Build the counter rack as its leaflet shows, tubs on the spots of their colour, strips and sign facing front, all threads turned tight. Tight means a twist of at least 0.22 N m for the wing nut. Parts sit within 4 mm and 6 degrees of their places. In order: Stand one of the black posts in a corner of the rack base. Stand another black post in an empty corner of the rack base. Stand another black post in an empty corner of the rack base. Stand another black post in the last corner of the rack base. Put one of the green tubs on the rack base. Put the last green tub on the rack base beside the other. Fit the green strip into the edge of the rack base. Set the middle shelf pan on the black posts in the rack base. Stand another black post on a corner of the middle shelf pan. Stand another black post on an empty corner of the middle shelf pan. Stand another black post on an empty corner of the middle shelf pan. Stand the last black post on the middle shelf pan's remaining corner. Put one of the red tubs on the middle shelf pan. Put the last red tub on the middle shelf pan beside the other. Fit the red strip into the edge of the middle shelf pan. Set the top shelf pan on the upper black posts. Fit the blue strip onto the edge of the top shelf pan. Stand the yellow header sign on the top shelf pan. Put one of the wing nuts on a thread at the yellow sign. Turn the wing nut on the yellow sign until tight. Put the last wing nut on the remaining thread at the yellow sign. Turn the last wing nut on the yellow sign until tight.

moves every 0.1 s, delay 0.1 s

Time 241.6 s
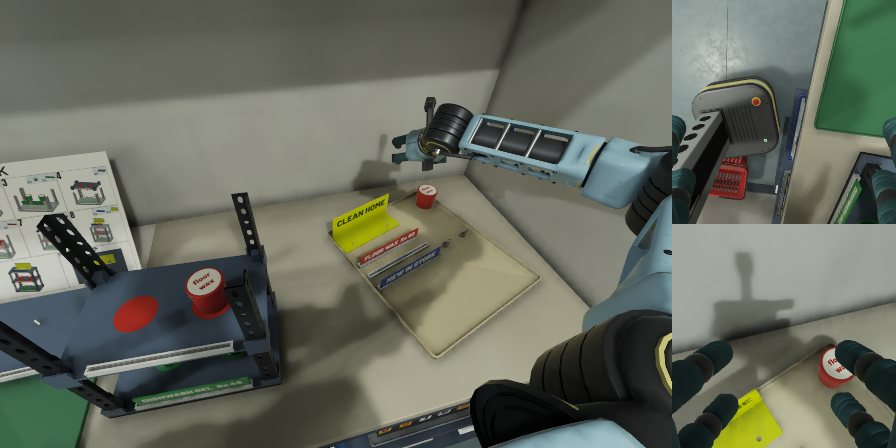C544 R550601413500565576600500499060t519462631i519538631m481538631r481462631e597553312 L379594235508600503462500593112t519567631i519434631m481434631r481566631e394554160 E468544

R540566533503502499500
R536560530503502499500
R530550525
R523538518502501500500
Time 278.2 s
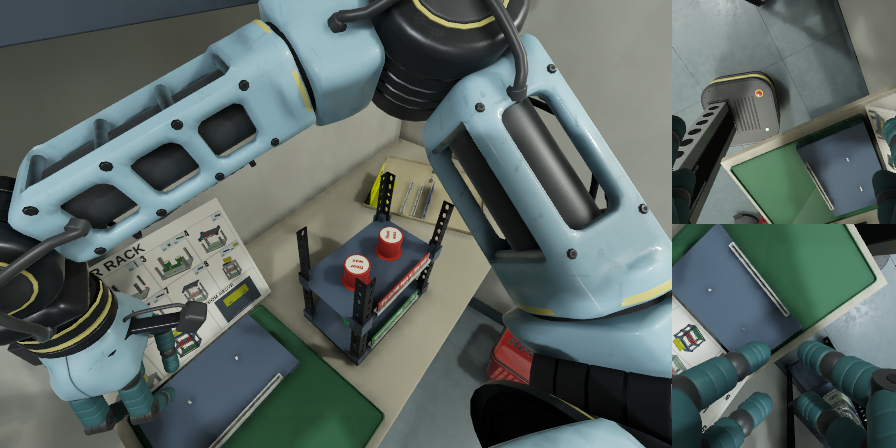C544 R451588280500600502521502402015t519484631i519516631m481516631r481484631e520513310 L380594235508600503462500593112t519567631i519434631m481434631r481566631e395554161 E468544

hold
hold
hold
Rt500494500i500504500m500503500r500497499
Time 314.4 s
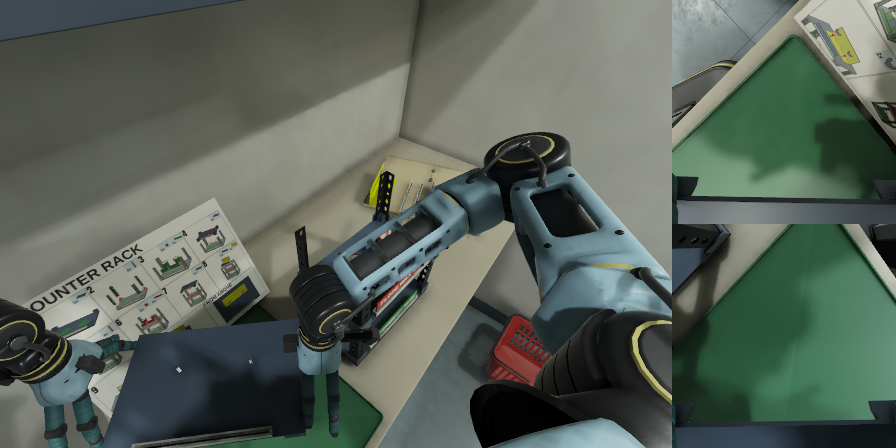C544 R493637303493600499513500401112t519408615i519595612m481577625r481422626e564557330 L407637292508600501487500599112t519592615i519408615m481424627r481579624e385549224 E468544

R494450519500490502500 L519451496500490499500
R498451519500491501500 L523452497500490499500
R501452519500491501500 L526452497500490499500
R504453518499491501500 L530453498501491499500
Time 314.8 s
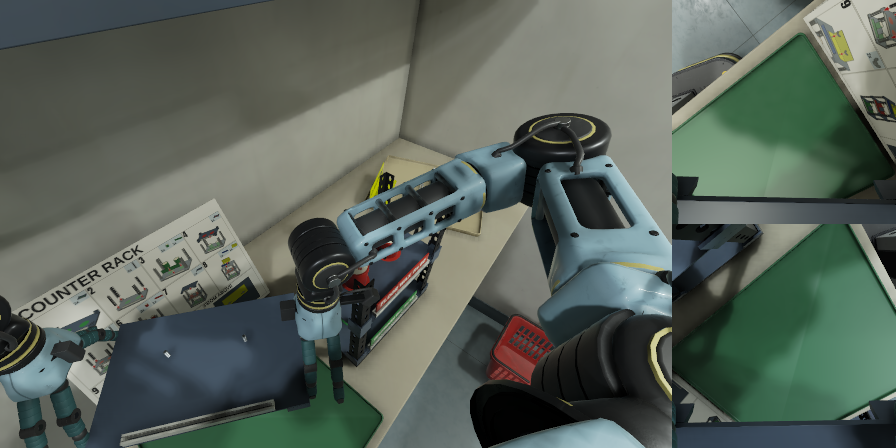C544 R493624310493600499523501403112t519408615i519595612m481578625r481423626e569550329 L409624290507600501478500597112t519592615i519408615m481424627r481579624e384544220 E468544

R507455517499491501500 L533455499501491498500
R509457516500492501500 L535457500501492498500
R510459515500493501500 L536459501500492499500
R509464512500494501500 L534464501500493499500
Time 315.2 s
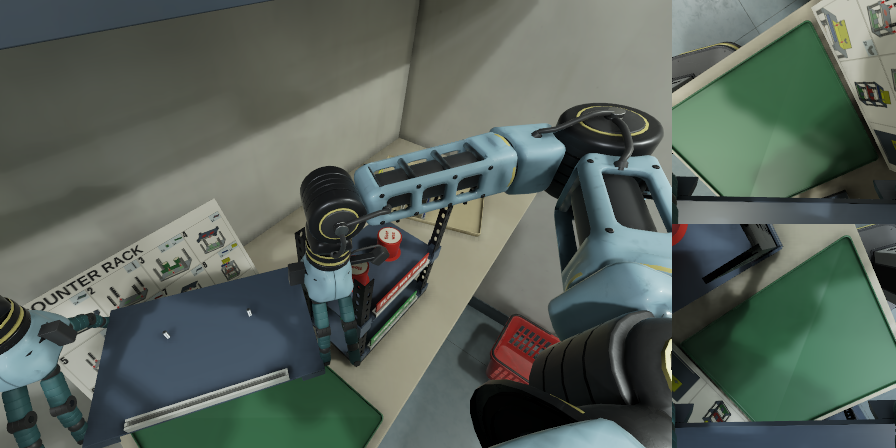C544 R497610316493600498531500405112t519408615i519595612m481577625r481422626e577547326 L415610289507600502469500595112t519592615i519408615m481424627r481579624e384539218 E468544

R506469509499494501500 L531469501500494499500
R503477506 L526476502501495499500
R499483502500497501500 L521483502
R496489499 L517489502m500498498r500498502
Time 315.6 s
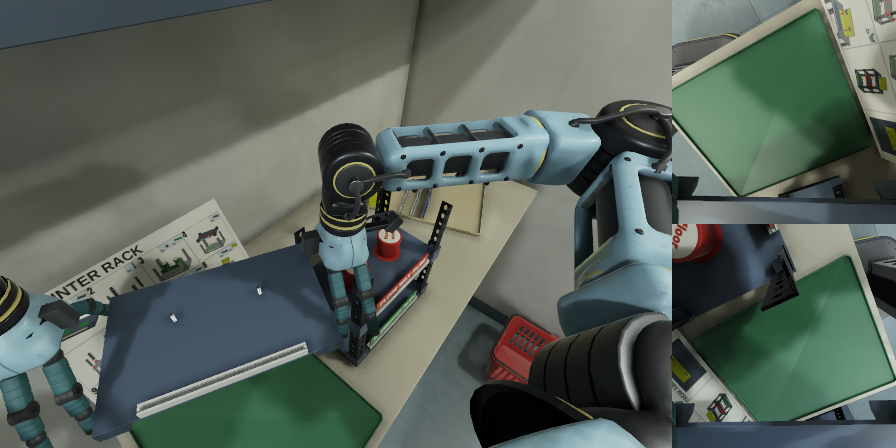C544 R502600321493600497537500407112t519408615i519595612m481578625r481423626e583545322 L422600289507600502463500593112t519592615i519408615m481424627r481579624e385534219 E468544

Lm500496497r500496504
L512496502m500495496r500495504
Lr500494504
R492498495 Lr500499500
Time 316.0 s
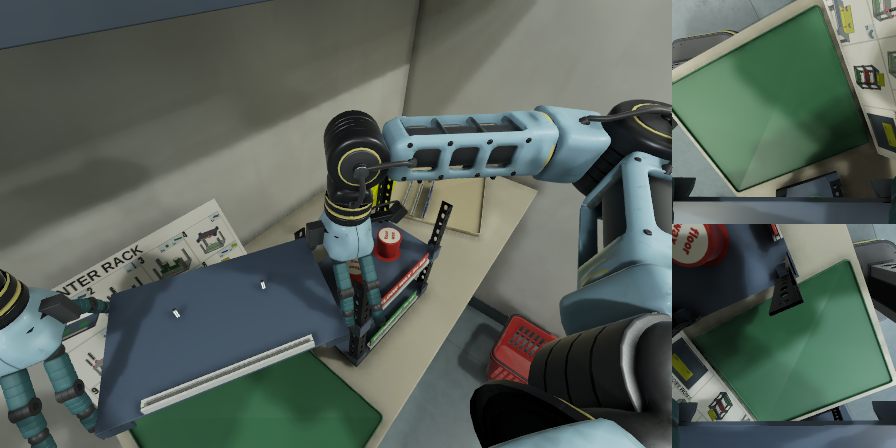C544 R503599322493600497538500408112t519408615i519595612m481580624r481425627e583545322 L423599289507600503462500592112t519592615i519408615m481422625r481577627e385534219 E468544

Lm500499500r500505497
hold
R493498495 L510498501
R494498495 L509498501
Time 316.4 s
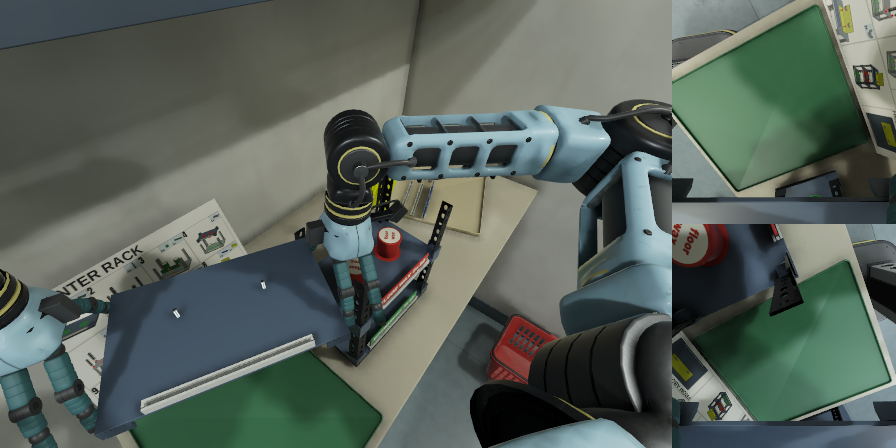C544 R503599322493600497538500408112t519408615i519595612m481580624r481425627e583545322 L423599289507600503462500592112t519592615i519408615m481422625r481577627e385534219 E468544

hold
hold
hold
B500498501
B500494503
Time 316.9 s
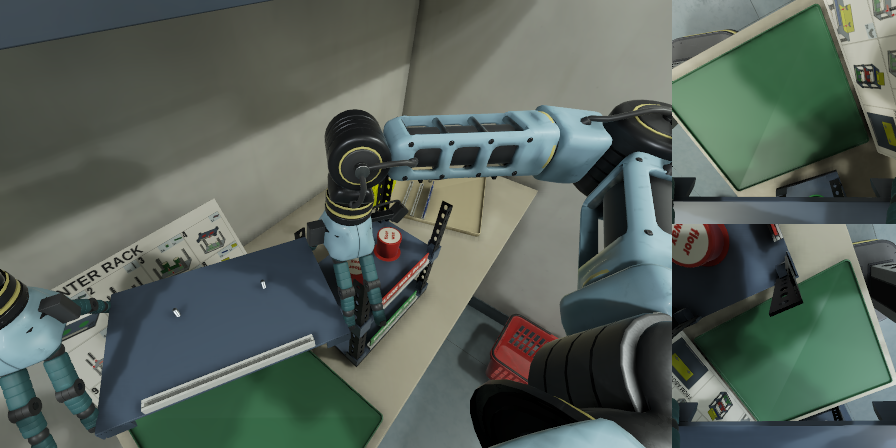C544 R503598322493600497538500408112t519408615i519595612m481579624r481424627e584545322 L423599289507600503462500592112t519592615i519408615m481422626r481578626e385534218 E468544

R494499496 B500487506
B500479510
B500471513
B500465516
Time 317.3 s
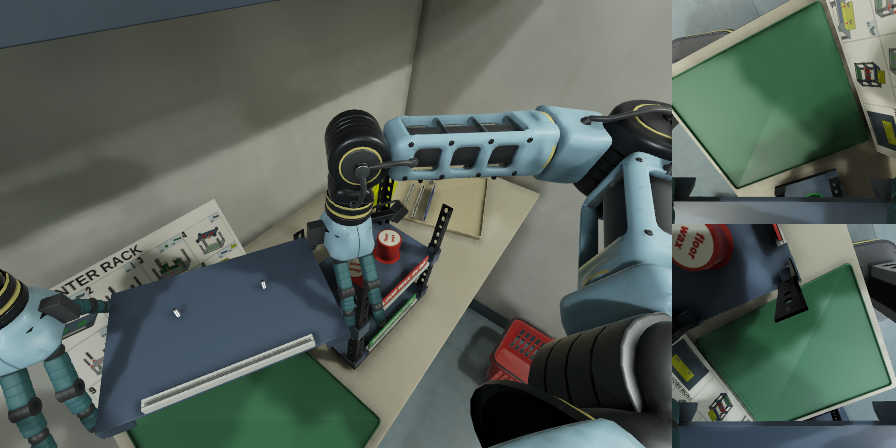C544 R503598322493600498538500408112t519408615i519595612m481579624r481424627e585545323 L423599289508600503462500592112t519592615i519408615m481423626r481578626e387534219 E468544

B500458519
B500453522
B500447524
B500443526
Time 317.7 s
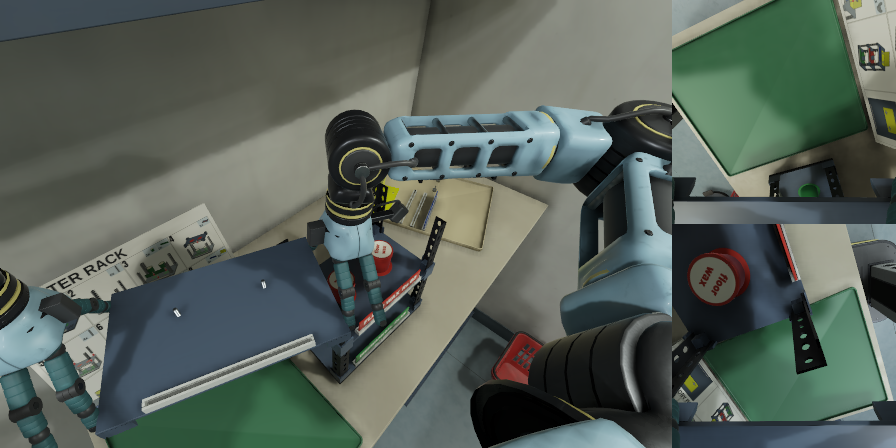C544 R503598322493600497538500408112t519408615i519595612m481579624r481424627e584545322 L423599289507600503462500592112t519592615i519408615m481423626r481578626e386534219 E468544

B501439528
B501436530
B501434531
B501432532
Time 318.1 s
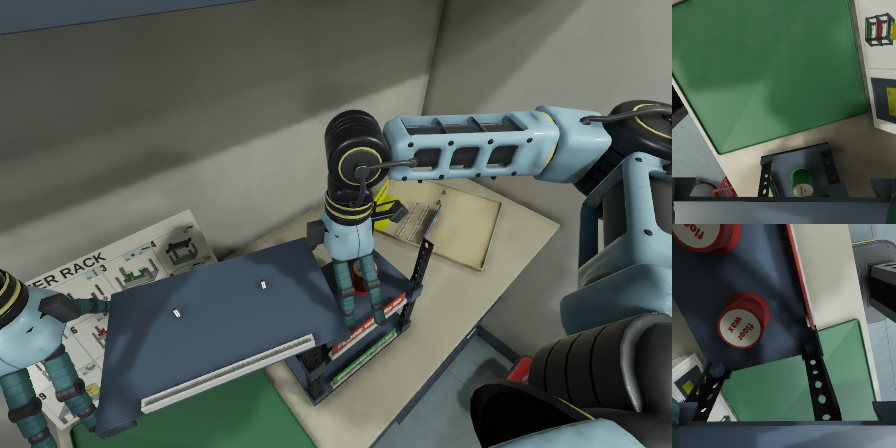C544 R503598322493600497538500408112t519408615i519595612m481579624r481424627e584545323 L423599289507600503462500592112t519592615i519408615m481423626r481578626e386534219 E468544

B501432531
B501432531
B501433531
B501434531
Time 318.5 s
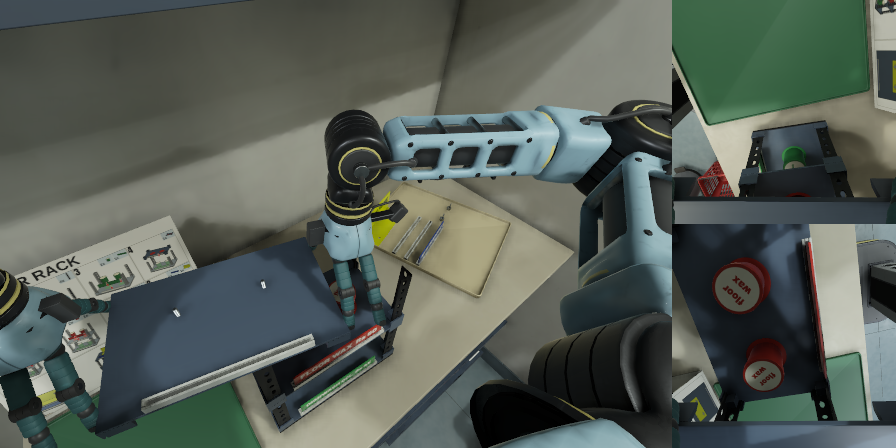C544 R503599322493600497538500408112t519408615i519595612m481579624r481424627e583545322 L423599289507600503462500592112t519592615i519408615m481423626r481578626e385534219 E468544

B501437529
B501441527
B500446525
B500451523
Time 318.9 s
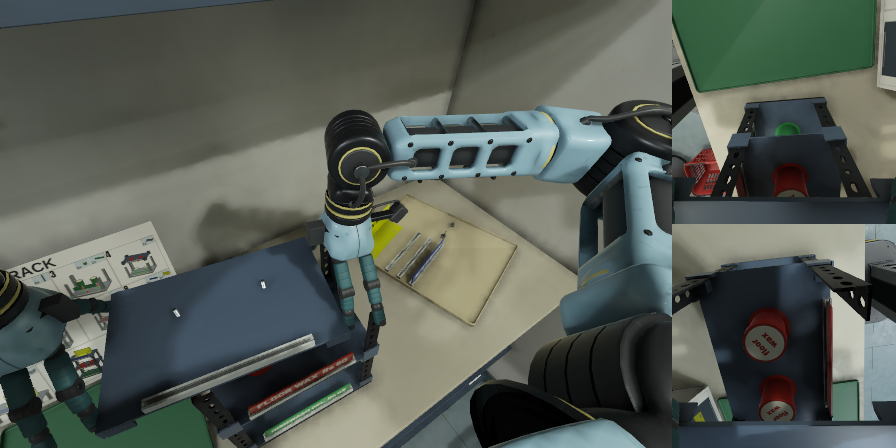C544 R503599322493600497538500408112t519408615i519595612m481579624r481424627e584545324 L423598289507600503462500592112t519592615i519408615m481423626r481578626e387534219 E468544

B500456521
B500462518
B500468514
B500475511
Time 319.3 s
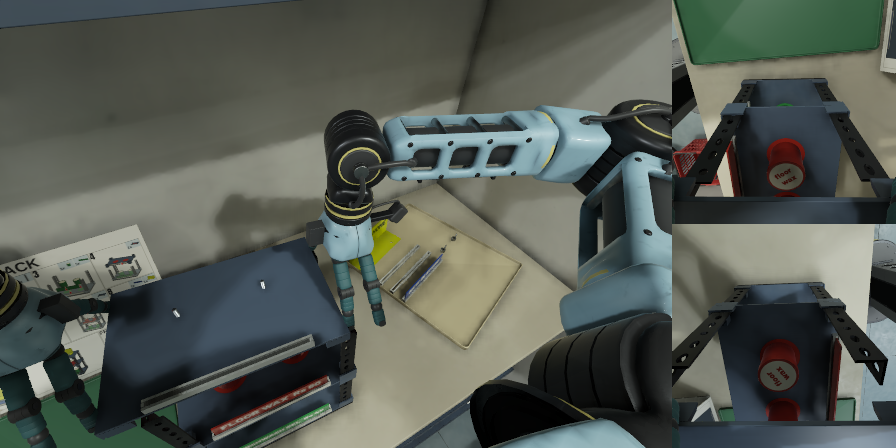C544 R503599322493600497538500408112t519408615i519595612m481579624r481424627e583545322 L423599288507600503462500592112t519592615i519408615m481423626r481578626e385534218 E468544

B500482508
B500490505
hold
hold
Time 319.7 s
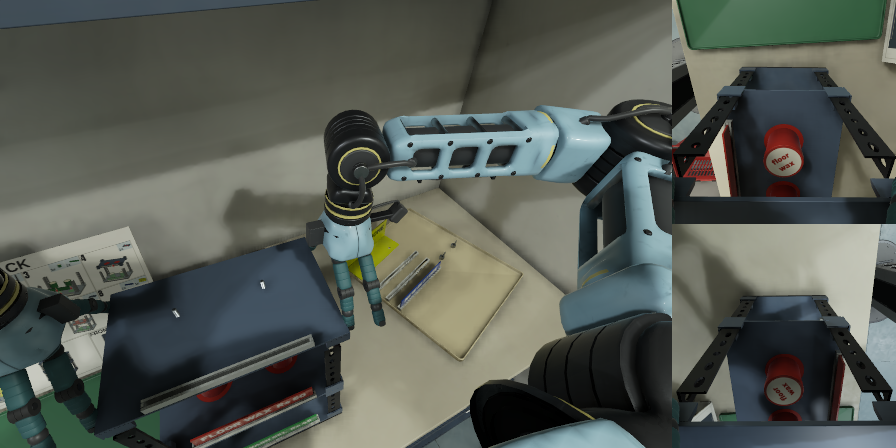C544 R502599322492600497538500408112t519408615i519595612m481579624r481424627e582545321 L423598288507600503462500592112t519592615i519408615m481423626r481578626e384534218 E468544

hold
hold
hold
hold
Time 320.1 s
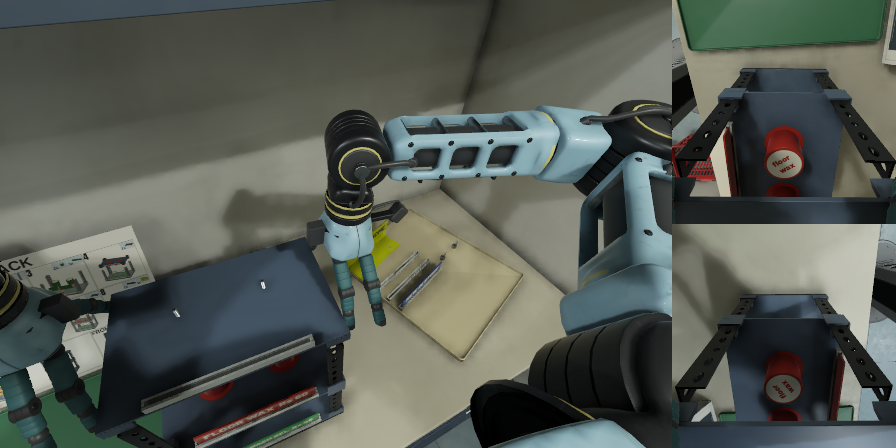C544 R503598322493600497538500408112t519408615i519595612m481579624r481424627e584545322 L423599289507600503462500592112t519592615i519408615m481423626r481578626e386534219 E468544

R494506496 L508504503
R492512495 L506510502
R491514495 L505513502
R491512495 L506511502
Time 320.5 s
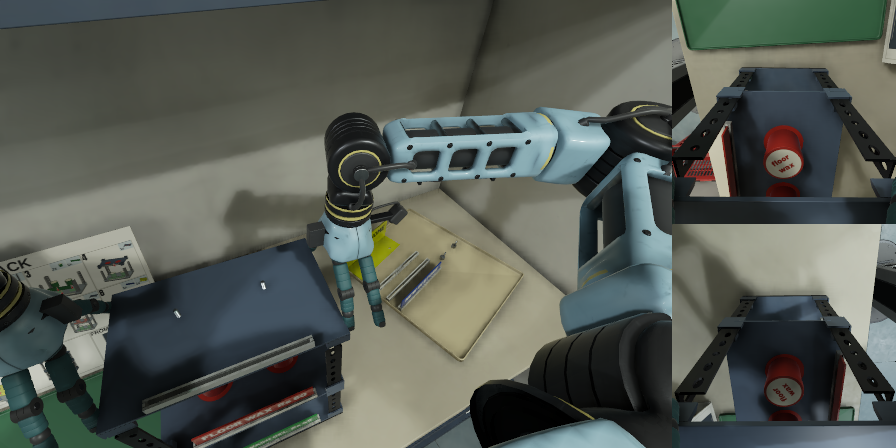C544 R503600322493600497538500408112t519408615i519595612m481579624r481424627e583545322 L423600289507600503462500592112t519592615i519408615m481423626r481578626e385534219 E468544

L507507502
R494504495 L509504502
R494503495 L509503501
R494504495 L509504501
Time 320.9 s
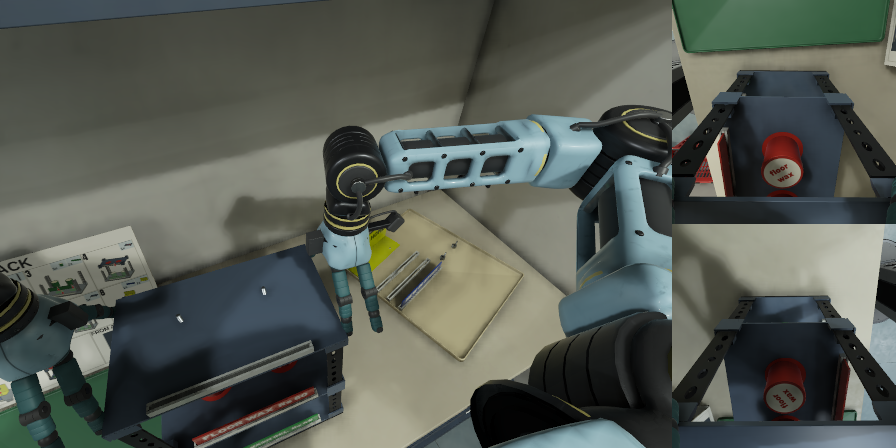C544 R502604322493600497538500408112t519408615i519595612m481579624r481424627e583546322 L422603289507600503462500592112t519592615i519408615m481422626r481578626e385536219 E468544

R494505495 L508505501
R493506495 L508506501
hold
hold
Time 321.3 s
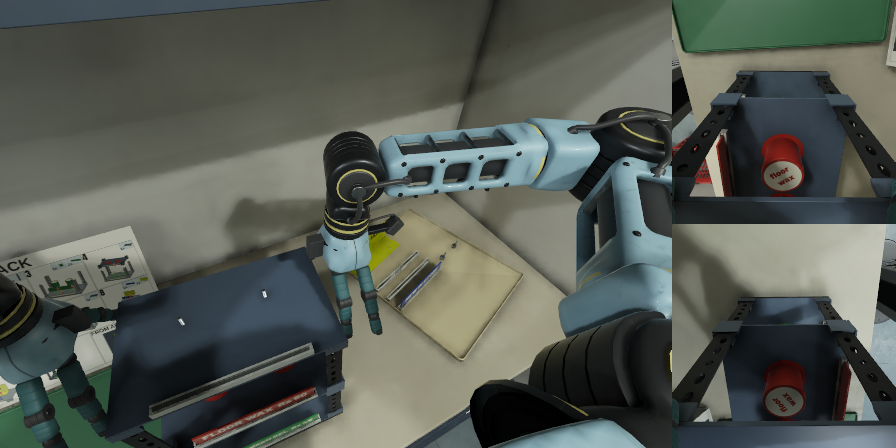C544 R502605322493600497538500408112t519408615i519595612m481579624r481424627e583547323 L422605289507600503462500592112t519592615i519408615m481423626r481578626e385536219 E468544

hold
hold
R494501496 L509501502
R494504496 L509503502
R494505496 L509505502
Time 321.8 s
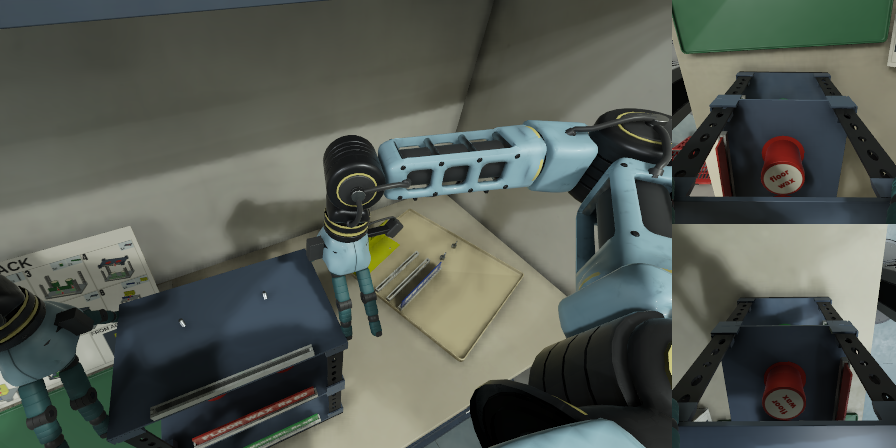C544 R502606322493600497538500408112t519408615i519595612m481579624r481424627e583547323 L422606289507600503462500592112t519592615i519408615m481423626r481578626e385537219 E468544

R494505495 L509505502
R494504495 L508504502
R494504495 L508503501
hold
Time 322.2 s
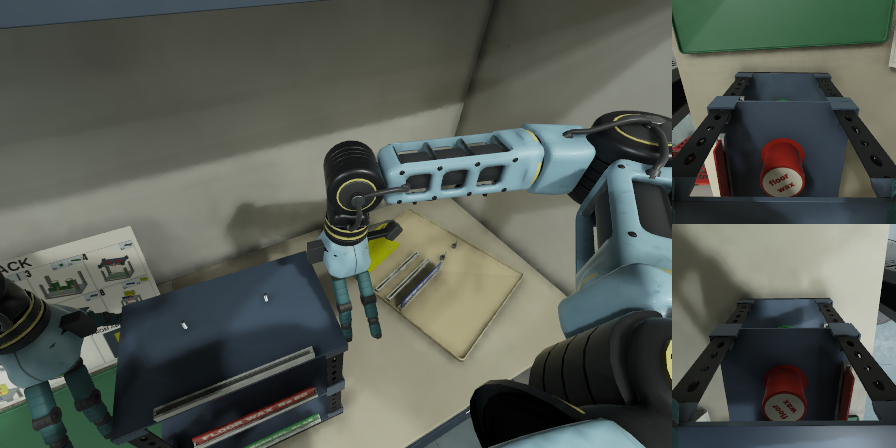C544 R502608322493600497538500408112t519408615i519595612m481579624r481424627e583548323 L422608289507600503462500592112t519592615i519408615m481422626r481578626e385537220 E468544

hold
L509499502
R494500496
hold
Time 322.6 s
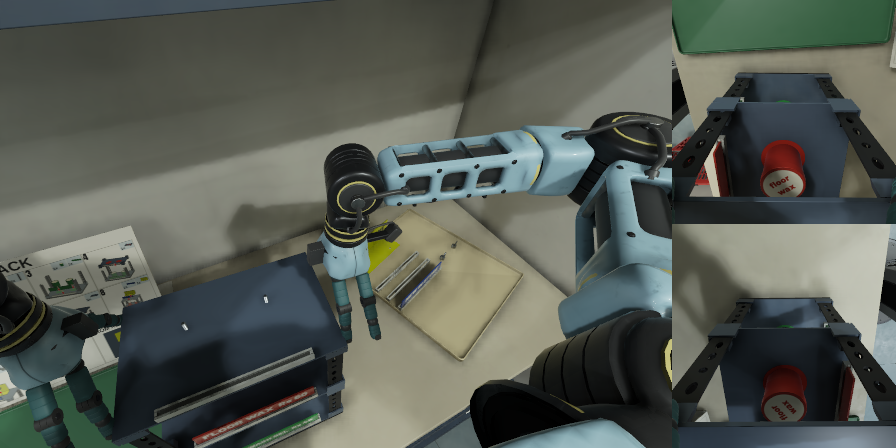C544 R502609322492600497538500408112t519408615i519595612m481579624r481424627e583548323 L422608289507600503462500592112t519592615i519408615m481422626r481578626e385538220 E468544

hold
R504497500t500529515i500460519m500475507r500522504 L500497499500500500500m500501500
R513492504500500500500t500538516i500459519 L492493495m500501500r500499500
R523480509m500476506 L484480491m500499500r500499500
R531473514501499499500t500518502i500481503m500483502r500515501 L477469485m500499500r500499500
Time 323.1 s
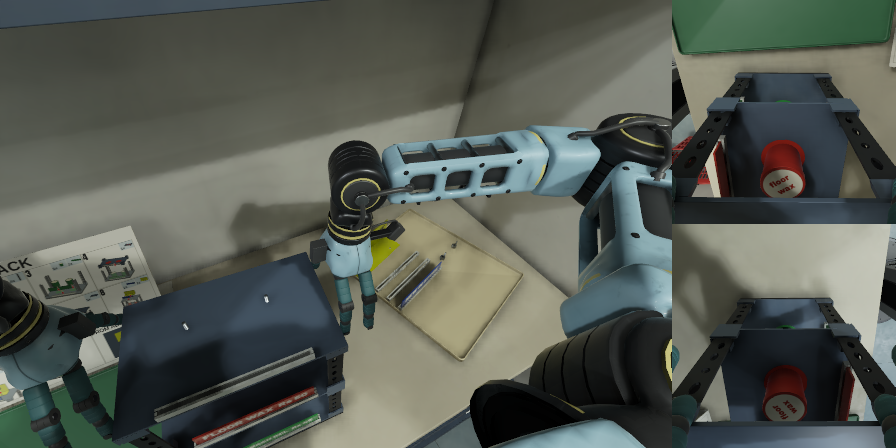C544 R504608323492600497538500408110t519438630i519564630m481562630r481439630e584548322 L422608288508600503462500593112t519592615i519408615m481423626r481578626e385538219 E468544

R538489524501496498500t500513500i500486500m500486500r500513500 L469472470t500494505i500506505m500502501r500498501
R543514533501493498500t500512500i500487500m500487500r500513500 L461484454t500485511i500515511m500507503r500494503
R547539541501491497500t500513500i500487500m500487500r500513500 L455500441t500481512i500519513m500509504r500492504
R549553544501490497500t500512500i500487500m500487500r500513500 L451511434t500483509i500518510m500508503r500492503
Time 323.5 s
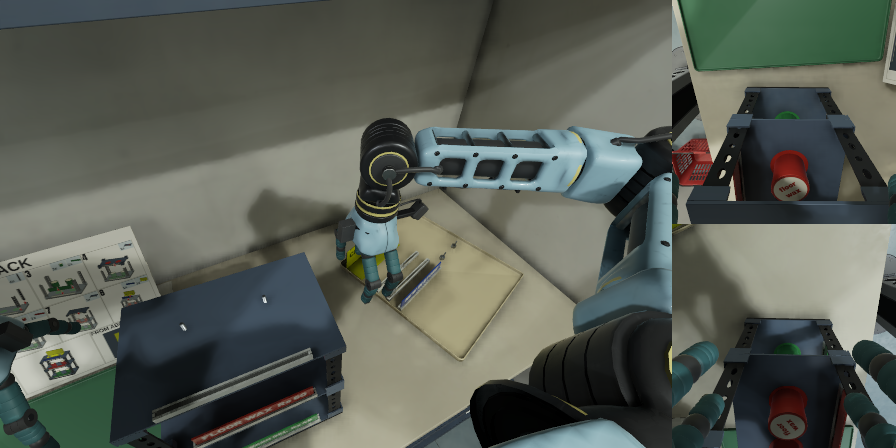C544 R515606331493600497542500409075t519455631i519547631m481545631r481455631e592549317 L412600280507600504462499592112t519582623i519416622m481426628r481574628e382537209 E468544

R550559546502490497500t500512500i500487500m500487500r500513500 L451517431t500489505i500513506m500506502r500494502
R551561546502490498500t500512500i500488500m500488500r500512500 L452519430499501500500t500494503i500508504m500503502
R552561546502490498500t500512500i500488500m500488500r500512500 L453520429t500496502m500502501
R552561546503490498500t500512500i500488500m500488500r500512500 L454520430i500503501
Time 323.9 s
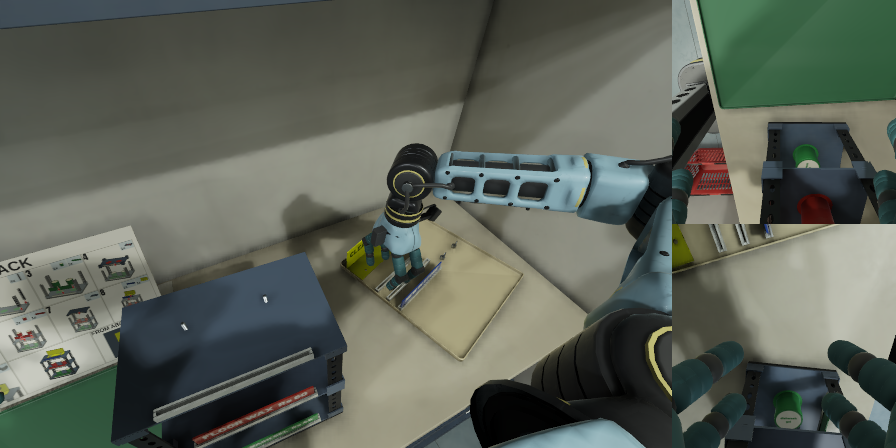C544 R531625347495600497552500415042t519472631i519531631m481529631r481471631e599554311 L395605258508600504462499593112t519568630i519432630m481433631r481567631e384549179 E468544

R552562546503490498500t500512500i500488500m500488500r500512500 L457519435r500499500
R551562546503489498500t500505500i500489500m500493500r500507500e490506509 L462517443e527527454
R551562546503489497500t500504500i500495500m500495500r500505500 L471514456499500500500
R550560546503489497500t500501500m500499500r500501500 L479510468
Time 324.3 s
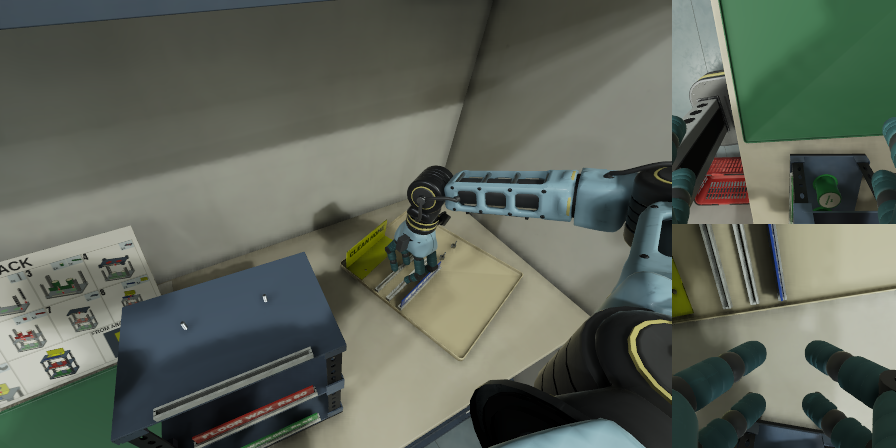C544 R544642359497600497560499420021t519482631i519519631m481519631r481481631e598556312 L383610242508600504462499593112t519566631i519434631m481434631r481566631e390556165 E468544

R548556543504491498500t500504499i500496499m500495499r500505499 L488507481
R543550539504492498500t500501500i500498500m500498500r500502500 L494503490
R534539530503493499500t500503499i500495499m500495499r500505499 L498501495
R525528522503495499500t500499500i500501500m500501500r500499500
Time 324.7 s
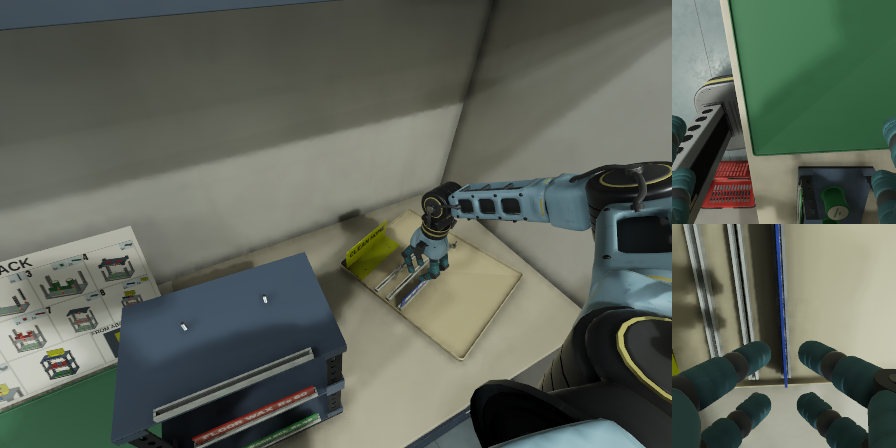C544 R558659372499600498568499427015t519485631i519516631m481516631r481484631e591560317 L379613235509600504463500593112t519566631i519434631m481434631r481566631e395560159 E468544

R516517512i500500501m500501500r500500501
Ri500501501m500501501r500499501
hold
R501500500
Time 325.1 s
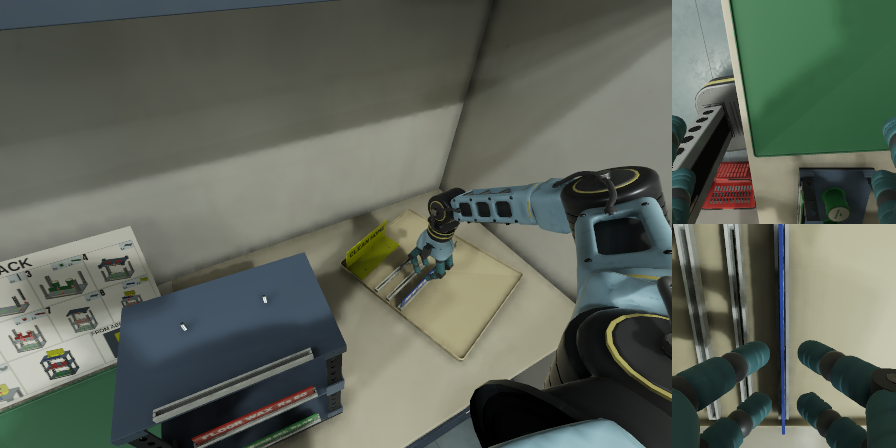C544 R562664376500600500570500429016t519484631i519516631m481516631r481484631e587563320 L379613235508600504463500593112t519566631i519434631m481434631r481566631e395560159 E468544

hold
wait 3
R500500499500503500500
R500500499500508500500
R500500499500516500500
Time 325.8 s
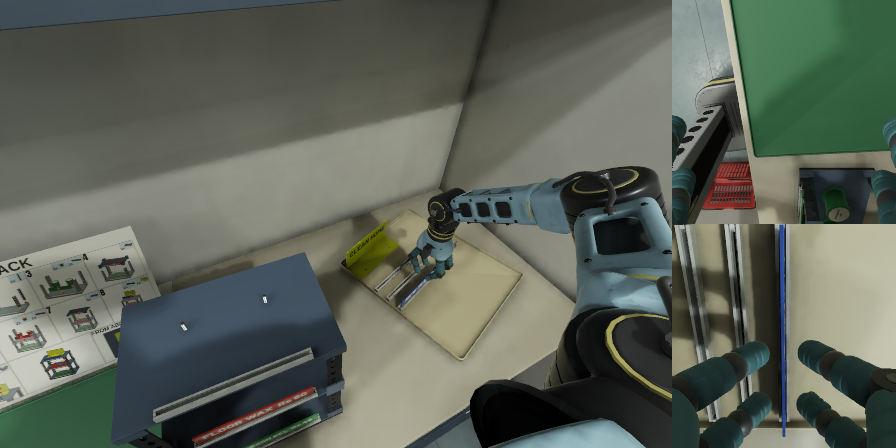C544 R563664376500600501570500429016t519484631i519516631m481516631r481484631e587563320 L379613235508600503463500593112t519566631i519434631m481434631r481566631e395560159 E468544

R501499499500523500500
R501499499500531500500
R501499499500536500500
R500499499500540500500
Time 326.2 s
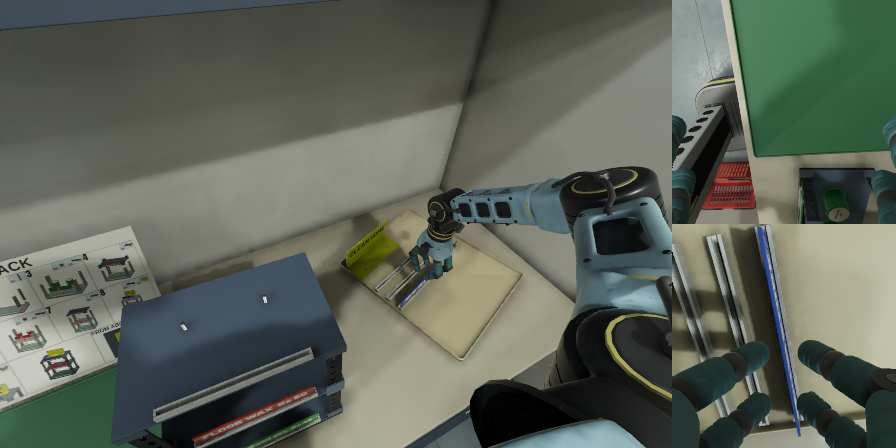C544 R563664376500600500550500413016t519484631i519516631m481516631r481484631e587563320 L379613235508600503462500593112t519566631i519434631m481434631r481566631e395560159 E468544

R500500499500541500500
R500500499500542500500
R500500499500542500500e496499504
R500499499500542500500
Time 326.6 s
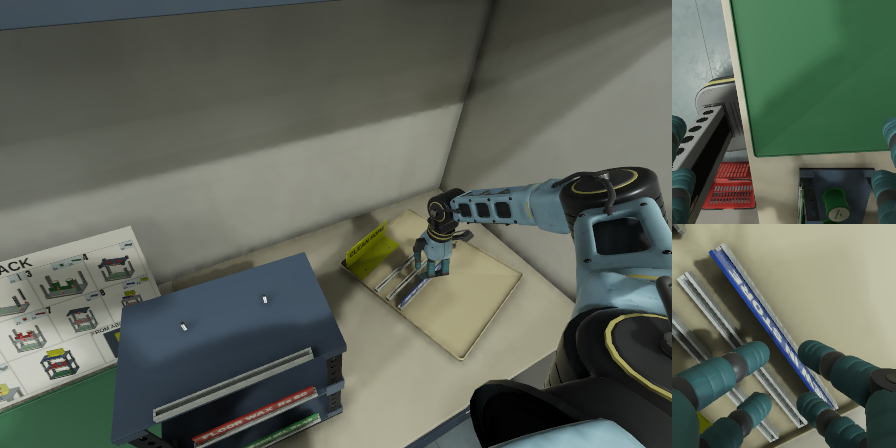C544 R563665376500600501515500401016t519484631i519516631m481516631r481484631e587563320 L379613235508600503462500593112t519566631i519434631m481434631r481566631e395560159 E468544

R500499499500542500500
R500499499500542500500
R500500499499542500500
R500500499499542500500
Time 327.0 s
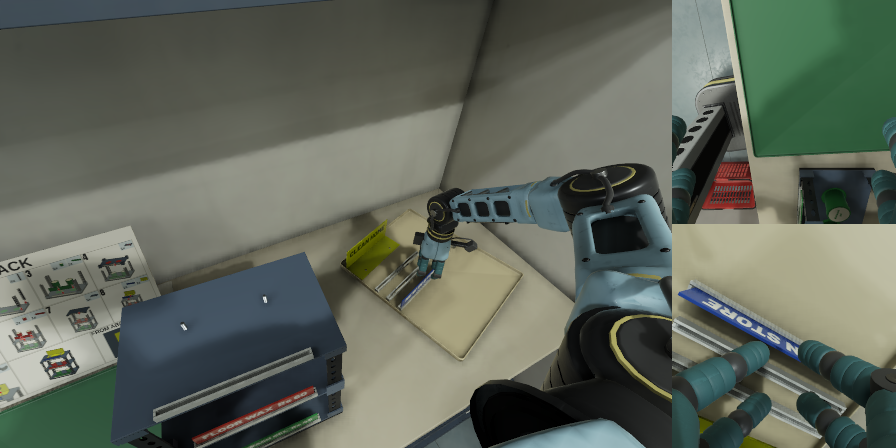C544 R562664376501600500465501406016t519484631i519516631m481516631r481484631e586563320 L379612235508600503463500593112t519566631i519434631m481434631r481566631e395560159 E468544

R500500499500542500500
R500499499500543500500
R500499499500543500500
R500499499500542501500
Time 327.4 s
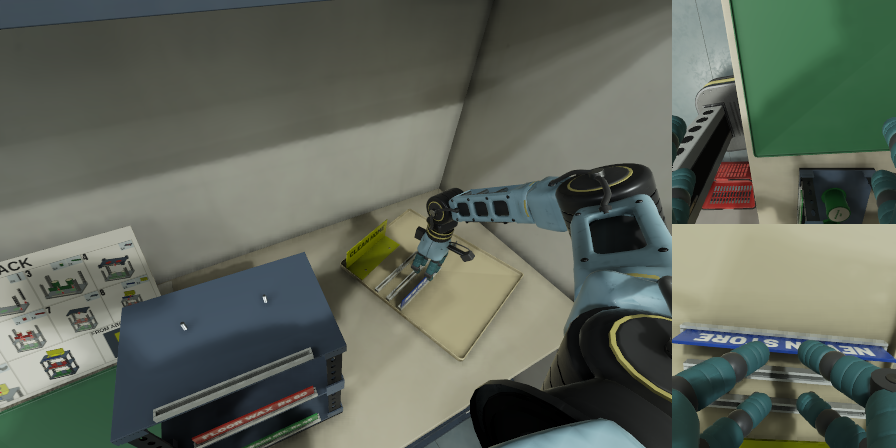C544 R562665376501600500432500426016t519484631i519516631m481516631r481484631e586563320 L379612235508600503462500593112t519566631i519434631m481434631r481566631e395560159 E468544

R500499499500542500500
R500500499500542500500
R500500499500542500500e497497502
R500500499500542500500
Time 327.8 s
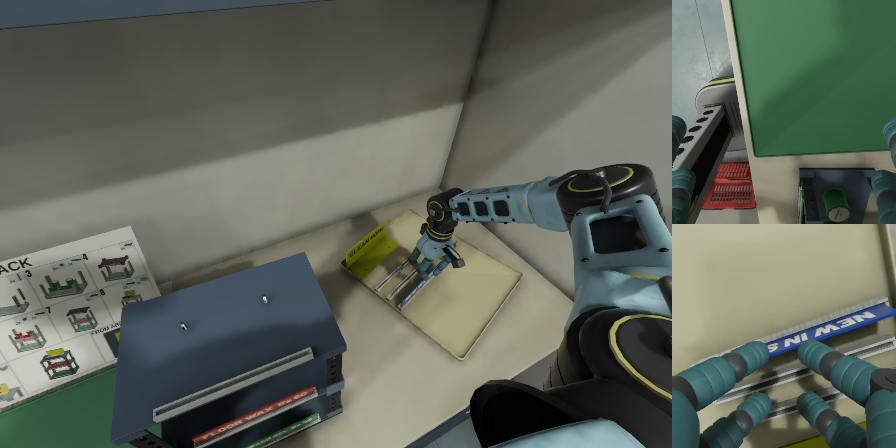C544 R562665376500600500407500463016t519484631i519516631m481516631r481484631e586563320 L379612235508600503462500593112t519566631i519434631m481434631r481566631e395560159 E468544

R500499499500542500500
R500499499500542500500
R501499499500542500500
R500500499500542501500
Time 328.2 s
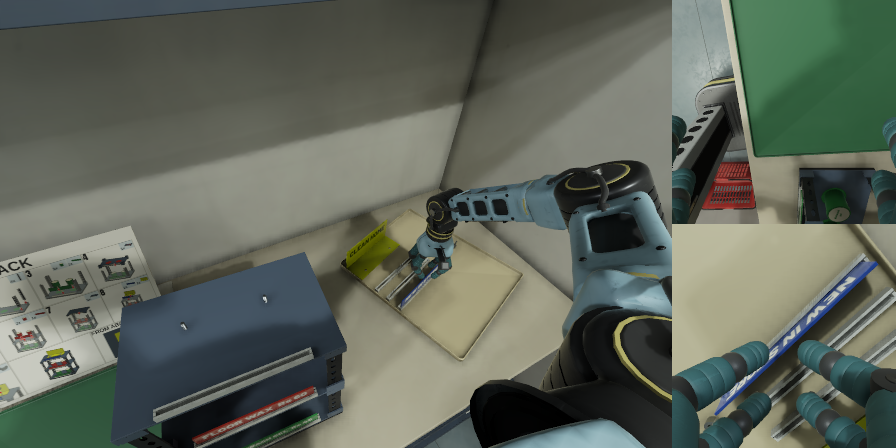C544 R562665376500600500400500507016t519484631i519516631m481516631r481484631e585562321 L379613235508600503462500593112t519566631i519434631m481434631r481566631e395560159 E468544

R500500499500542501500
R500500499500539500500
R501499499500535500500
R501499499500528500500
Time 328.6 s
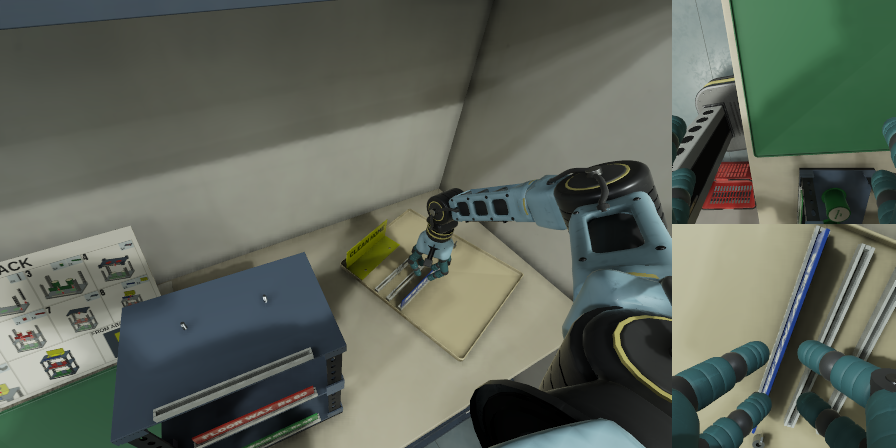C544 R562665376500600500413500549016t519484631i519516631m481516631r481484631e585562321 L379613235508600503462500593112t519566631i519434631m481434631r481566631e395560159 E468544

R501499499500520500500
R500499499500512500500
hold
hold
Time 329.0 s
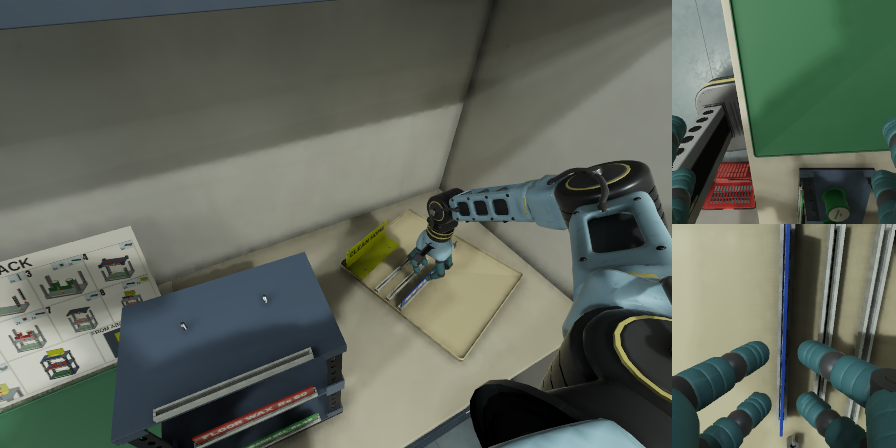C544 R562665376500600500428500569016t519484631i519516631m481516631r481484631e586562321 L379613235508600503462500593112t519566631i519434631m481434631r481566631e395560159 E468544

hold
hold
R500503498
R500508498
R500516497500501500500
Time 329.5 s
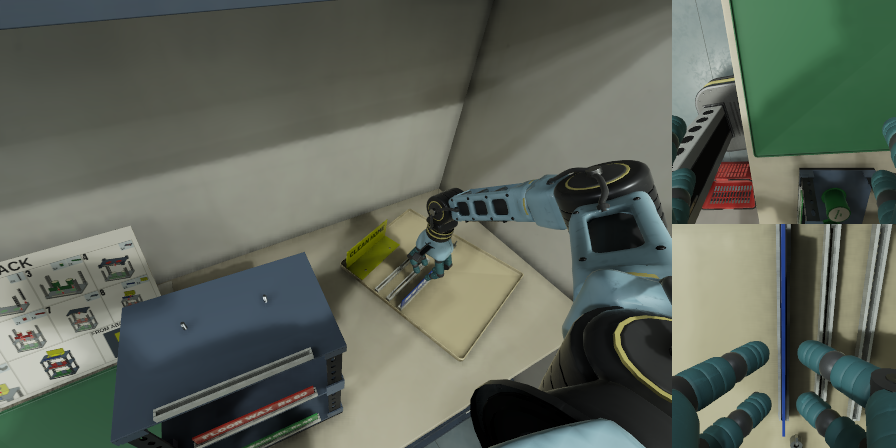C544 R562665376500600500429500571016t519484631i519516631m481516631r481484631e585562321 L379613235508600503462500593112t519566631i519434631m481434631r481566631e395560159 E468544

R500523497
R500528498
R500530498
R500526498
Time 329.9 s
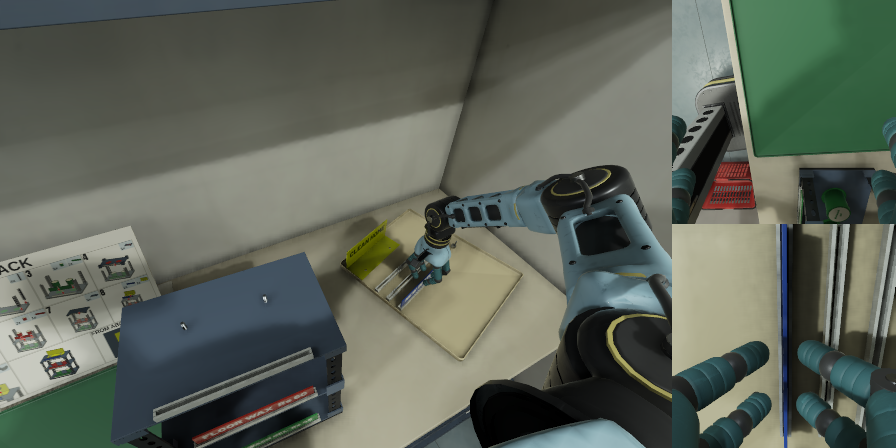C544 R562671376500600499430500571016t519484631i519516631m481516631r481484631e582565322 L379612235508600503462500593112t519566631i519434631m481434631r481566631e395560159 E468544

R500519498
R500511499
hold
hold
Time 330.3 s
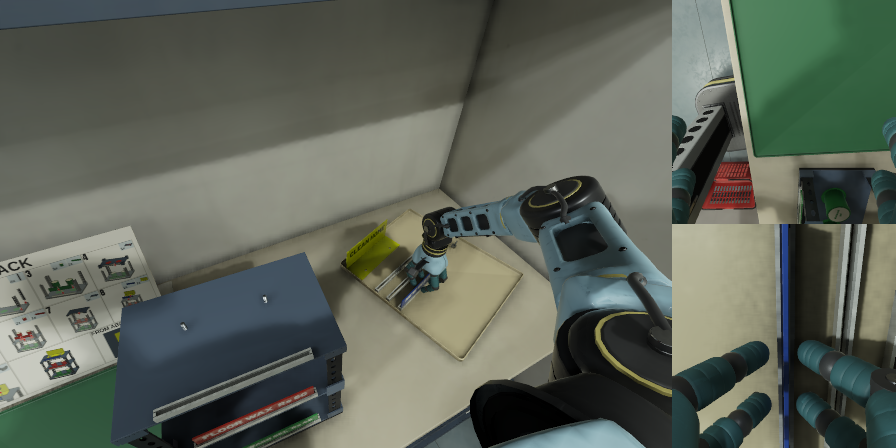C544 R562678375500600499430500571016t519484631i519516631m481516631r481484631e579570323 L379613235508600503462500593112t519566631i519434631m481434631r481566631e395560159 E468544

hold
hold
Rt500504501i500494500m500495500r500506500
hold
Rt500505500i500494500m500495500r500506500
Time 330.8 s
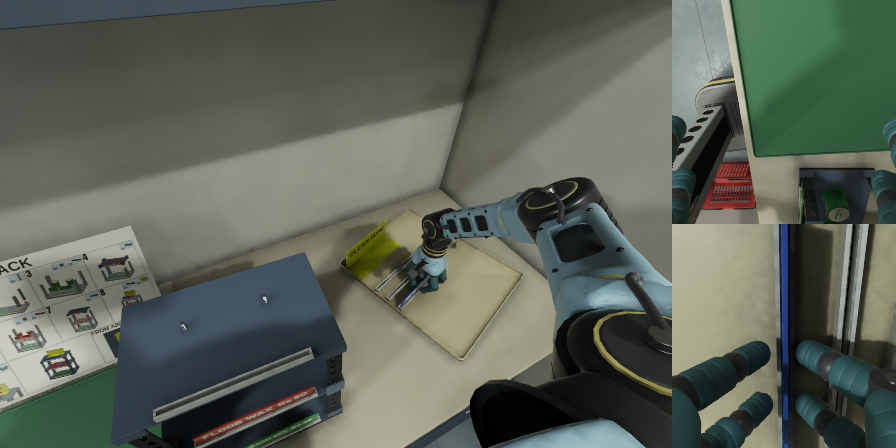C544 R562678376500600500430500571012t519486631i519514631m481514631r481486631e578570323 L379613235508600503462500593112t519566631i519434631m481434631r481566631e395560159 E468544

Rt500506500i500494500m500494500r500506500
Rt500506500i500494500m500495500r500506500
Rt500505500i500495500m500494500r500506500
Rt500502499i500496498m500497498r500504498
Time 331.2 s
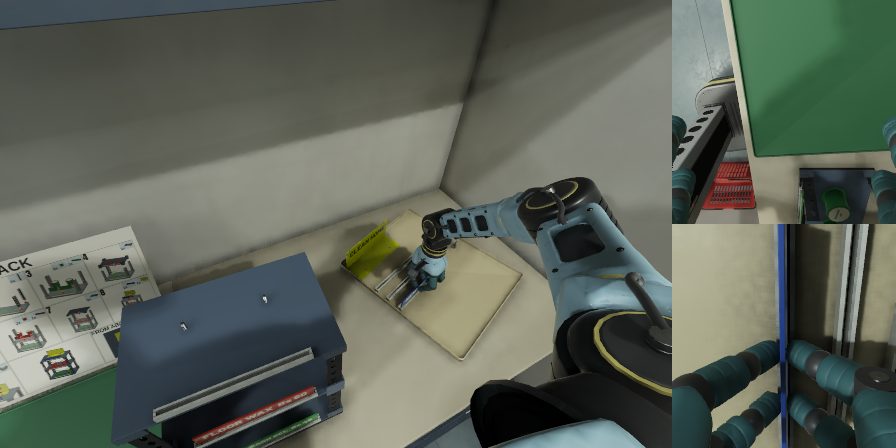C544 R562678376500600500430500571000t519492632i519508632m481509632r481492632e578570323 L379613235508600503462500593112t519566631i519434631m481434631r481566631e395560159 E468544

Rt500505497i500490495m500490495r500510495
Rt500509494i500484491m500485491r500515491
Rt500510495i500483491m500484492r500517491
hold
